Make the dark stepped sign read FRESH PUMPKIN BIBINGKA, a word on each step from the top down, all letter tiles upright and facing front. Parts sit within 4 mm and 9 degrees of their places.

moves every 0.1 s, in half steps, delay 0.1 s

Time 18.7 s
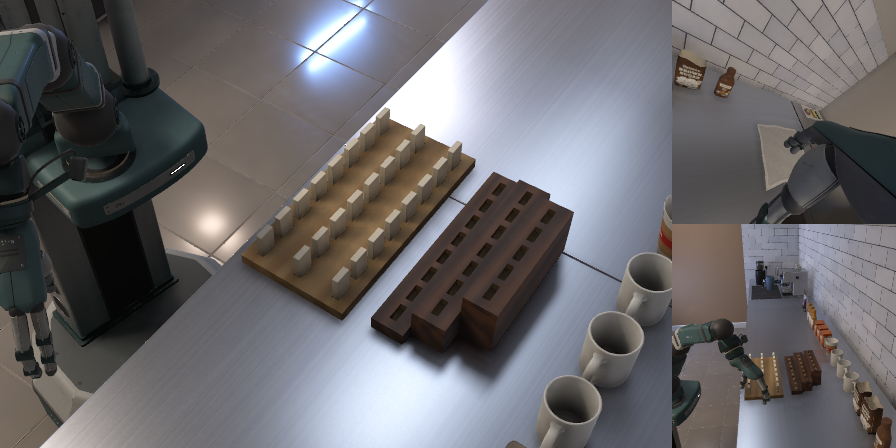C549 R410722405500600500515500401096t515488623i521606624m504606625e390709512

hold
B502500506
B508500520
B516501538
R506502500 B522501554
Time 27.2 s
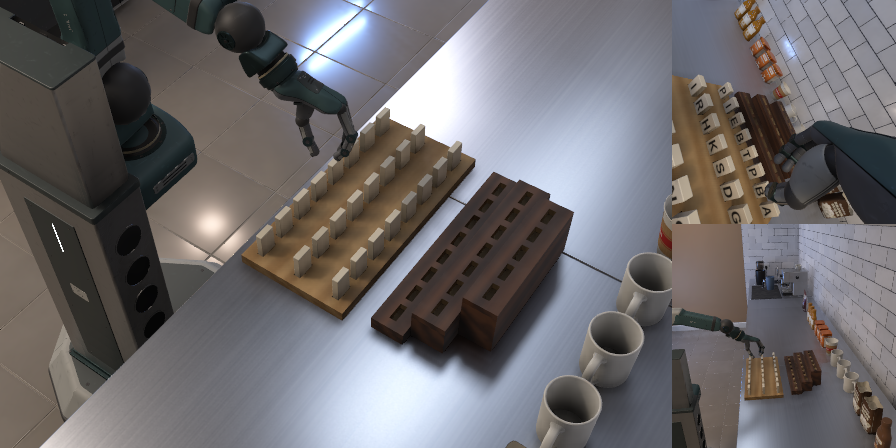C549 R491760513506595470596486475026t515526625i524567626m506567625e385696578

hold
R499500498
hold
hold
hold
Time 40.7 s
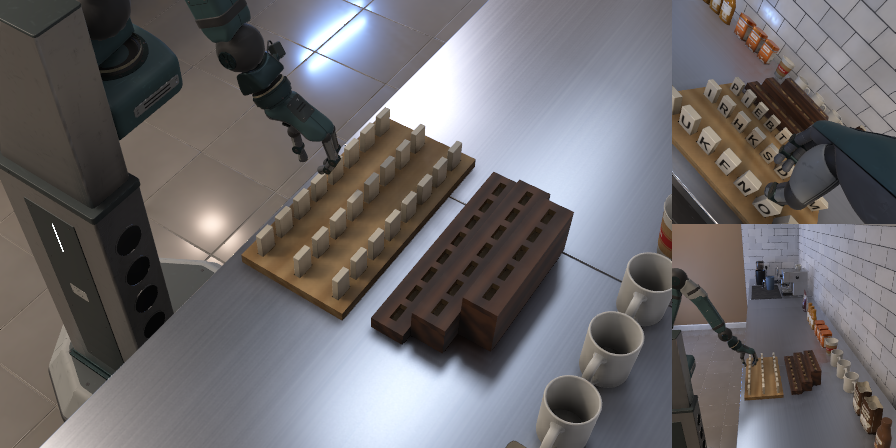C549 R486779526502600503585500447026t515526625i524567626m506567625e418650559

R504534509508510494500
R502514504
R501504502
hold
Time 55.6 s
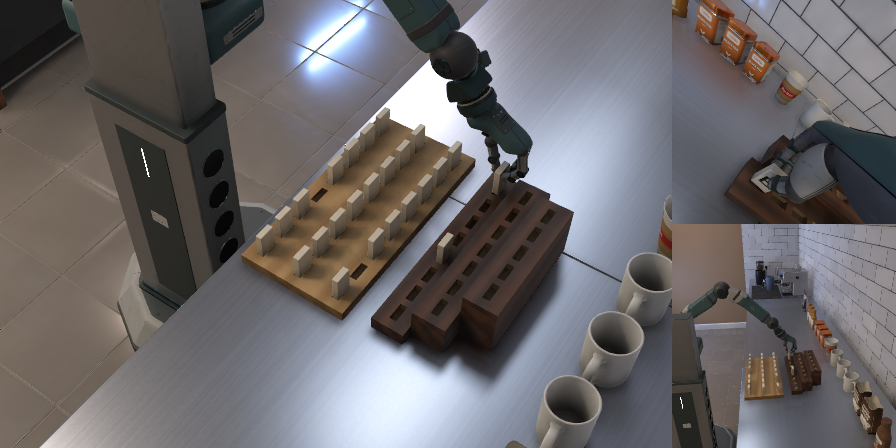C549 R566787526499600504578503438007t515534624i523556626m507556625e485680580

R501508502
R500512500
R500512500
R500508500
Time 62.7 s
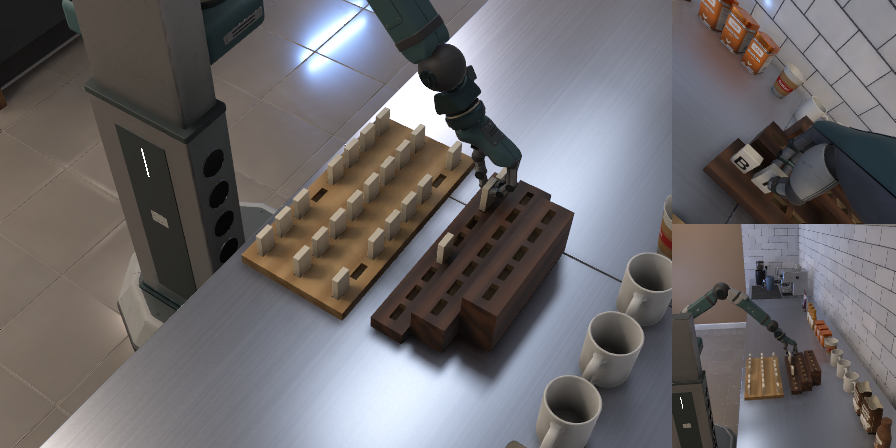C549 R560788518496600497581502442007t515534624i524556625m506556625e483680577

R500508500
hold
hold
hold
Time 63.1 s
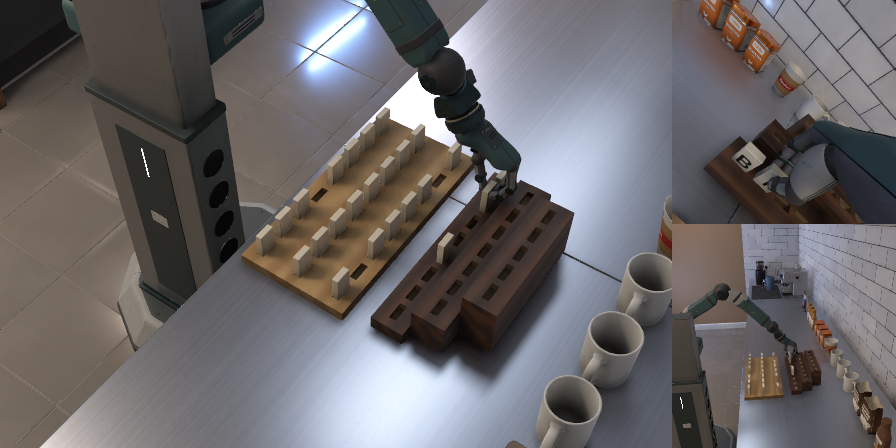C549 R560790518496600497581501442007t515534624i524556625m506556625e483681577

hold
R500502500t500507498i499496499m500496499
R500506500t500499500i500499500m500499500
Rt500498500i500502500m500502500
Rt500496500i500504500m500504500
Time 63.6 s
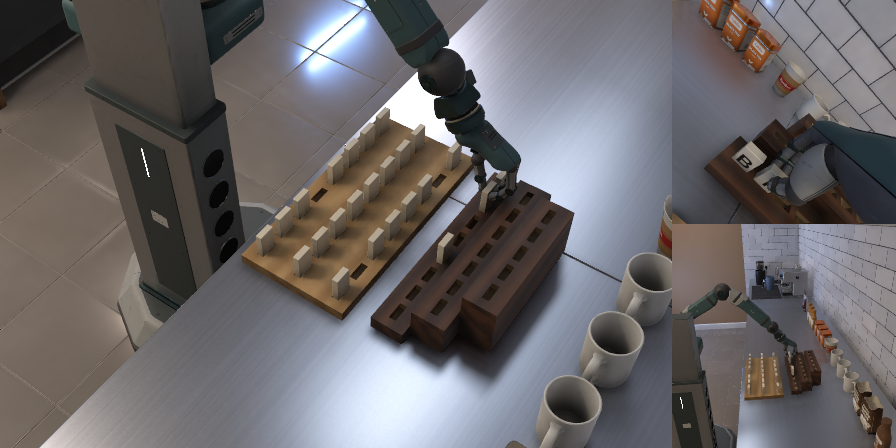C549 R560790518496600497581501442010t515532624i524556626m506556625e484681577

Rt500493500i501512500m500511500
Rt500493500i500510500m500510500
Rt500497500
R500496500i500502500
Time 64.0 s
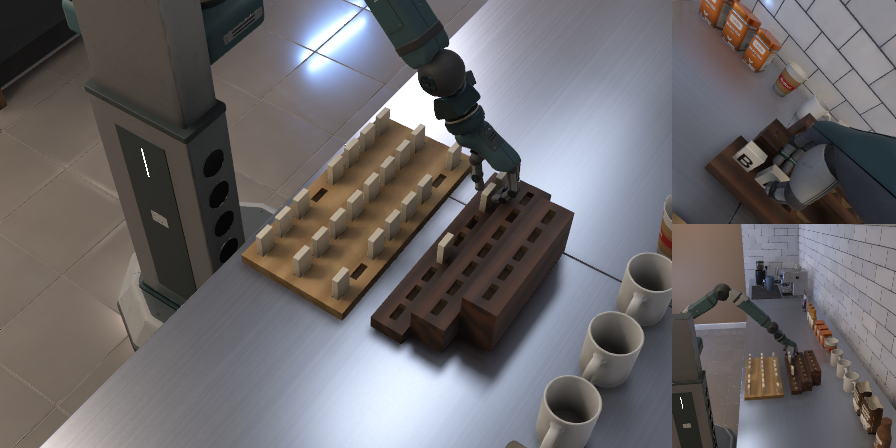C549 R560790518496600497581501442026t515525624i524567626m506564625e484681577

R500486500t500501500m500504501
R499470503
R497452508m500501500
R490446522m500499500
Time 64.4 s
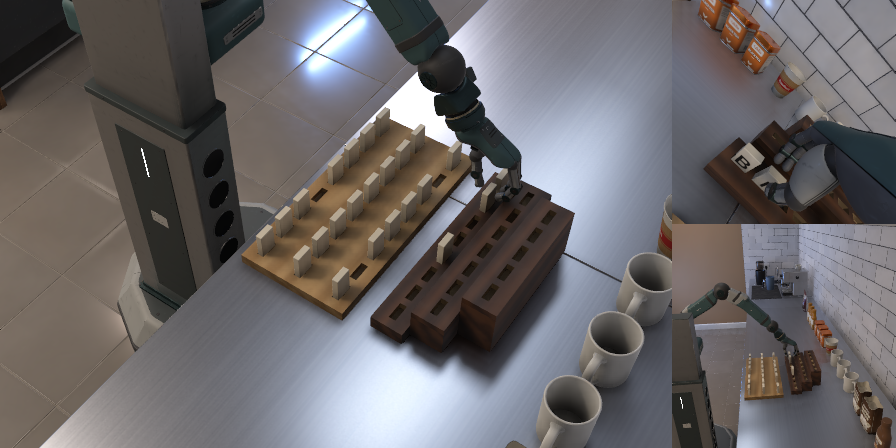C549 R560786519496600497581501442027t515526624i524568626m506568625e482678579

R480458545504500498500
R469476567505502496500
R464498584505502496500
R461516590507502495500
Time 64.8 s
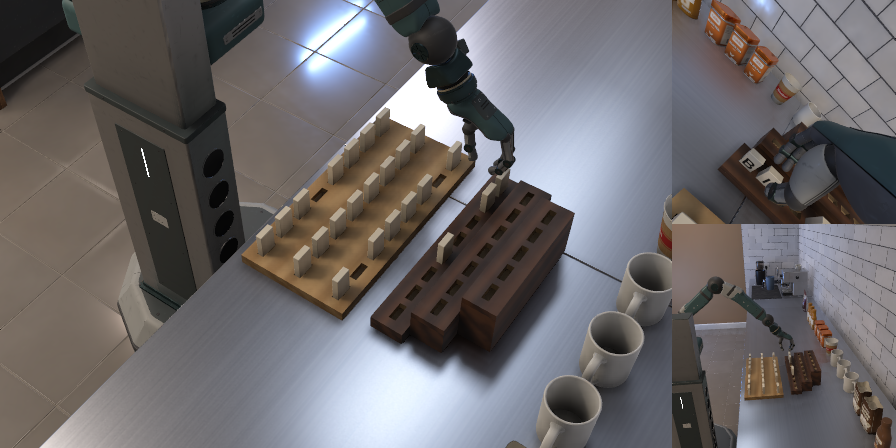C549 R556779527498600499581501441027t515526624i524568626m506567625e477670584

R466528579507502495500
R475530560505502496500
R485526537
R494520518
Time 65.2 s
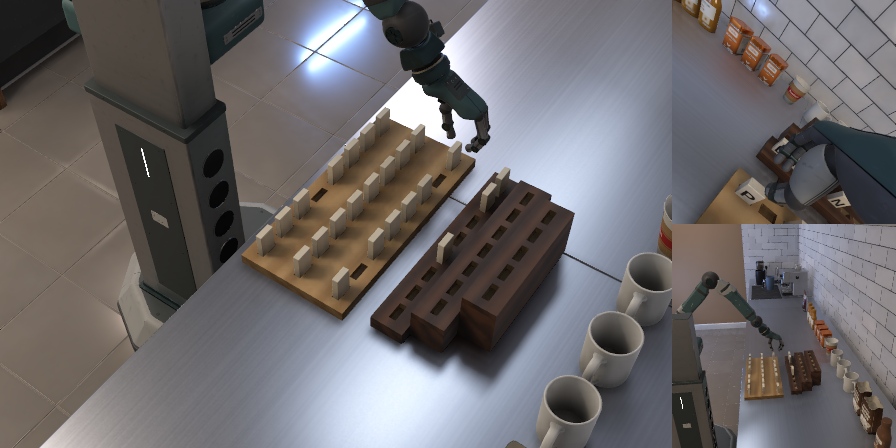C549 R549784544502600502580500440027t515526624i524568626m506567625e474665590

hold
hold
hold
hold
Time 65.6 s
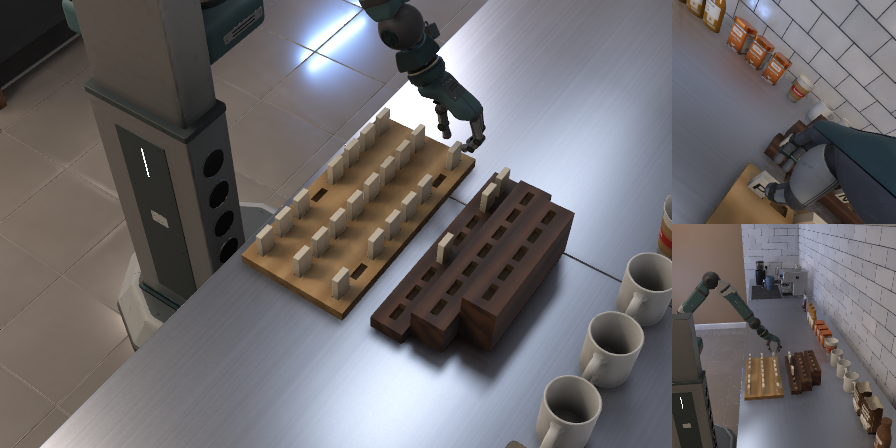C549 R548786545502600503580500440027t515526624i524568626m506567625e475666590

R501500502500500500500
hold
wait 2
R498514501t500504500i500494500m500495500
R496528502498498501500
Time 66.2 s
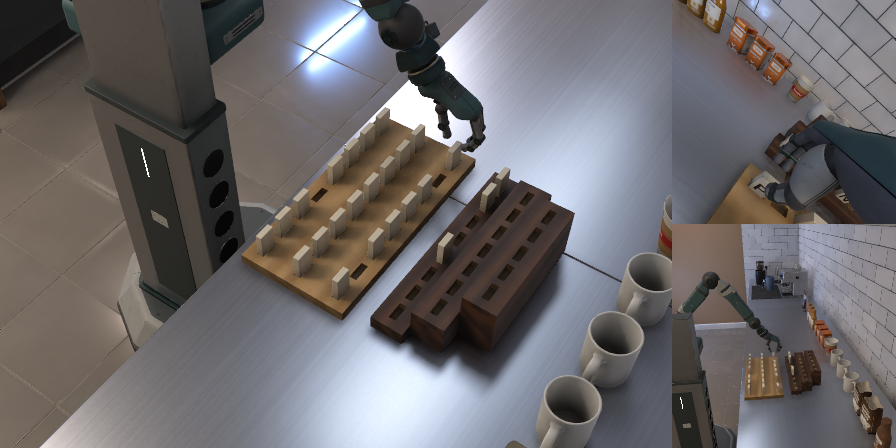C549 R548786546502600503580500440027t515526624i524568626m506567625e475666590

R496530502t500504500i500494500m500495500
R498524501t500504500i500494500m500495500
R498514501i500494500m500495500
Rt500503501i500494500m500495500
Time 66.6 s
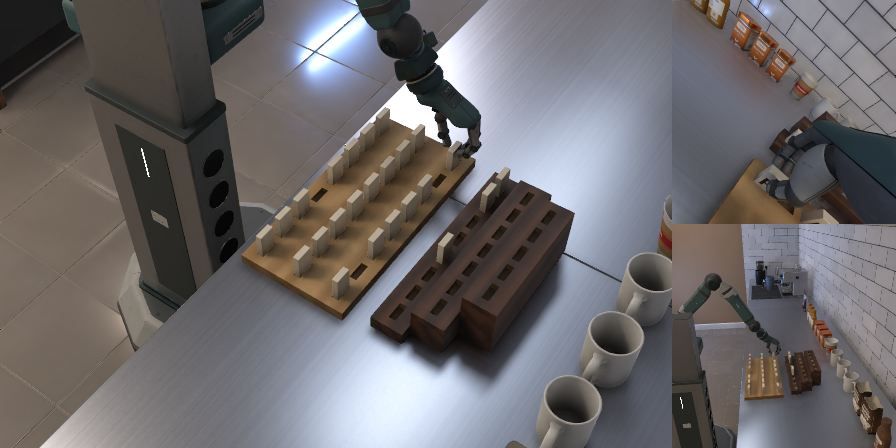C549 R548791546502600502581500441016t515531624i524561626m506561625e478668588

R500500500t500504500i500493499m500495499
Rt500499500i499499500m500494500
Rt500503499i499497499m500499500
Rt501510497i499496498m500498498
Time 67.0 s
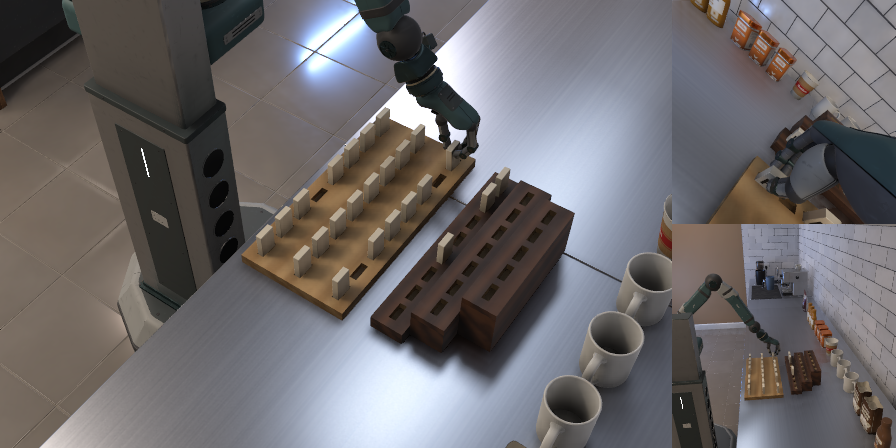C549 R548792546502600502581500441010t515531625i525555626m506556626e478668588

Rt501517495i499493497m500496497
Rt502519494i498492497m499493496
Ri498491497
R500490500
